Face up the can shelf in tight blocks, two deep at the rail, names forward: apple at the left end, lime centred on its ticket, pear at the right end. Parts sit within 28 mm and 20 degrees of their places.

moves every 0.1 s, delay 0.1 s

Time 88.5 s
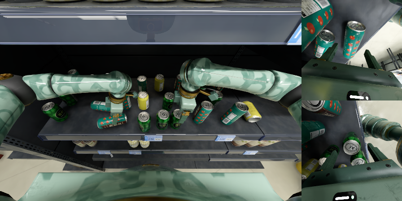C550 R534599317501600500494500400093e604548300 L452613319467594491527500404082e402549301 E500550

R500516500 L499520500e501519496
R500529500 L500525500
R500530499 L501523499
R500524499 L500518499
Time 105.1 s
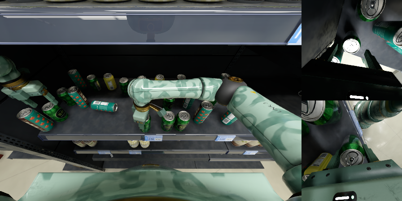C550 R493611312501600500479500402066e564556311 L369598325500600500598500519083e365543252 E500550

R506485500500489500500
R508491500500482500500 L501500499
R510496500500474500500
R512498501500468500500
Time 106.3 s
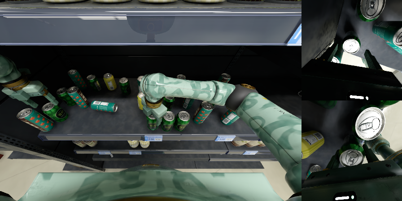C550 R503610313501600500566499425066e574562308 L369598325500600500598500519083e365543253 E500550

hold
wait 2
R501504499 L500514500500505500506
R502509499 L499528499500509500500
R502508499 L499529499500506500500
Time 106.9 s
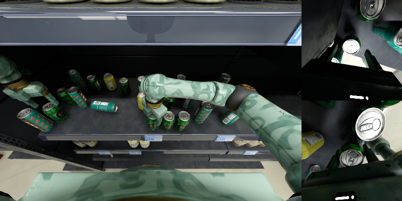C550 R503611313501600500566499425066e575563307 L369602325500600500599500514089e365544253 E500550

R501505500 L500522500
L500514499
R501501499501499500513 L500508499501500500460
L500503500501500501460
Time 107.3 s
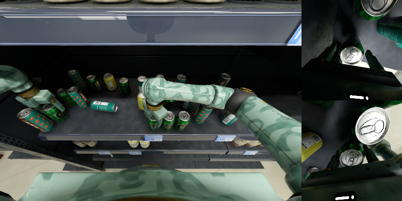C550 R504614313501600500566499425066e575565307 L369611325500600500599500511089e365546253 E500550

R500501499500500500500 L501500500500500500460
R500500500 L501499500500500500490
R500497500 L501498500500500500490
R501484500 L505490499500501500490
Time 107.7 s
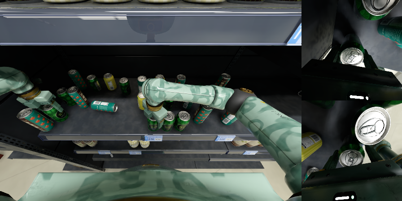C550 R504614313501600500566500425079e575565307 L369612325500600500599500511065e365546253 E500550

R501470500e500479508 L511482498500502500500
R504467503500502500500e502477507 L524484497500505500500e499494500
R508472509500505500500 L538491496500509500500
R515483520500512500500 L550495495500513500500
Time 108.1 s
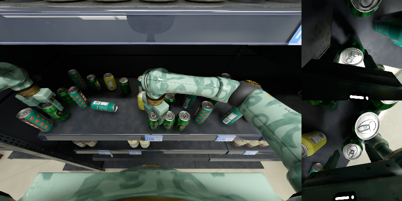C550 R505601316501600501563500423079e577555310 L379606325499600501600501503065e366545254 E500550

R522492529499519500509 L557498494500516500500
R526497534499526500500 L559499493500520500500
R527499537500531500504 L559499493500522500500
R527500538501532500500 L558498493499523499500
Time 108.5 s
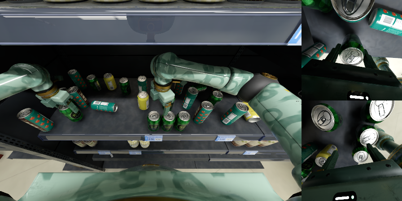C550 R515599330501600499530499405092e583550309 L405606322499600501597501474065e368548260 E500550

R527499538501530500500e510498497 L557498493499524499500
R523499532500523500500 L557499493500525500500
R517500523500514500500 L557499493500525500500
R509499512501506500500 L557499493500525499500
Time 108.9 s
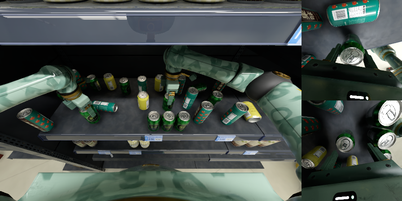C550 R524599344501600499497499400092e587549308 L427606320499600501583501444065e375553273 E500550

R503499503 L557499492500524499500
L557498491500523500500
L557498492500522500500
L558498492500521499500
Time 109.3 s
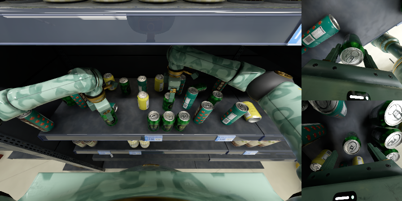C550 R525599346501600500494500400092e587549308 L452606317499600501557501418065e390557289 E500550

L558499492500519499500
L554499492500516500500
L547499493500512500500
L533501495500507499500e529507511
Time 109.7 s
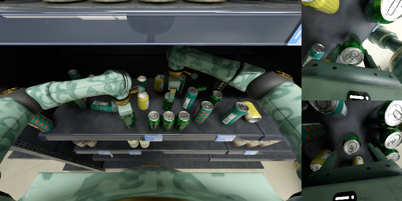C550 R525599346501600500494500400092e587549308 L477606314499600500532501405065e409558301 E500550

L518504497500503499500
L507504498
hold
hold
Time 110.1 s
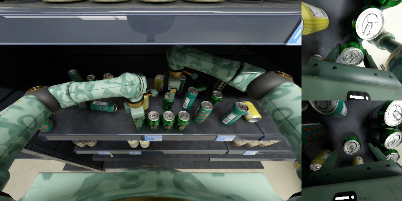C550 R525599346501600500494500400092e587549308 L485608313500600500528500404065e414561303 E500550

hold
hold
hold
hold
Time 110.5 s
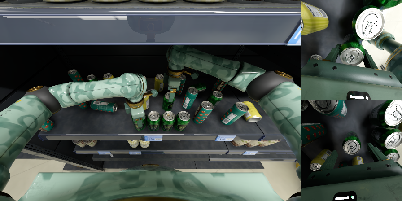C550 R525599346501600500494500400092e587549308 L485608314500600500528500404065e414561302 E500550

hold
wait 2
R500515499500505500500 L501503500
R500531499500509500500 L501508499
R500531499500507500500 L502508499
